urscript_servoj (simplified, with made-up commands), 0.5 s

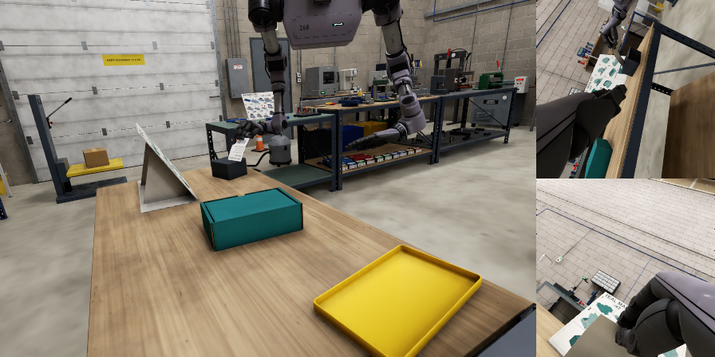R joints -64 -4 86 28 76 -12, 0 -349 161, 72 -44 -53, 45 -28 85, 0, tips 15 44 123, 21 53 126, 5 54 125, -11 51 121, -28 49 110. L joints -43 22 112 87 -57 -135, 161 177 79, 48 -35 -81, 19 94 -29, 30, tips 55 -104 74, 30 -143 97, 5 -153 102, -20 -144 98, -44 -122 85. Torso joints 642. Base. Camera 1299 -88 378, -95 -12 -30, -10 99 -7
right: servoj([-1.1132, -0.0745, 1.5059, 0.4932, 1.3274, -0.2128])
right: rq_move(255)
right: set_thumb([0.015, 0.044, 0.123])
right: set_index([0.021, 0.053, 0.126])
right: set_middle([0.005, 0.054, 0.125])
right: set_ring([-0.011, 0.051, 0.121])
right: set_little([-0.028, 0.049, 0.110])
left: servoj([-0.7481, 0.3802, 1.9586, 1.5177, -1.0020, -2.3489])
left: rq_move(176)
left: set_thumb([0.055, -0.104, 0.074])
left: set_index([0.030, -0.143, 0.097])
left: set_middle([0.005, -0.153, 0.102])
left: set_ring([-0.020, -0.144, 0.098])
left: set_little([-0.044, -0.122, 0.085])
set_torso([0.642])
set_base([0.000, 0.000, 0.0000])

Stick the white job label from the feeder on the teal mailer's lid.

right: servoj([-1.0330, -0.0343, 1.6675, 0.3541, 1.0598, -0.2281])
right: rq_move(254)
right: set_thumb([0.020, 0.072, 0.109])
right: set_index([0.019, 0.032, 0.117])
right: set_middle([0.005, 0.044, 0.120])
right: set_ring([-0.011, 0.049, 0.120])
right: set_little([-0.029, 0.050, 0.110])
left: servoj([-0.7480, 0.3794, 1.9589, 1.5164, -1.0023, -2.3481])
left: rq_move(177)
left: set_ring([-0.020, -0.145, 0.097])
left: set_little([-0.044, -0.122, 0.086])
